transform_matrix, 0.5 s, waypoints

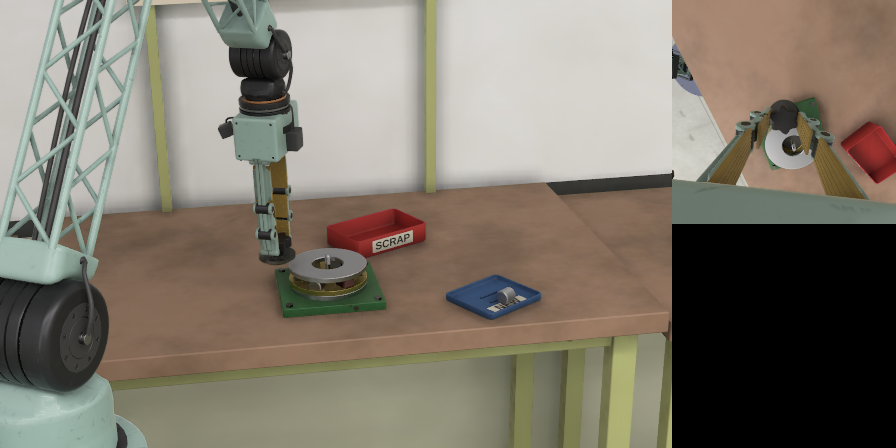R 705 91 123, 4 0 -100, 97 23 4, 52. Base. Camera -859 -988 871, 80 48 -36, 51 -86 -3
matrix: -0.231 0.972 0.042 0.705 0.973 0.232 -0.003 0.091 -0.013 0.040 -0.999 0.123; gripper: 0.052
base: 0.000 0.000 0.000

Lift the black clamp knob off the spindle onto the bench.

matrix: 0.174 0.985 0.006 0.663 0.985 -0.174 0.003 0.144 0.004 0.006 -1.000 0.067; gripper: 0.043
base: 0.000 0.000 -0.001
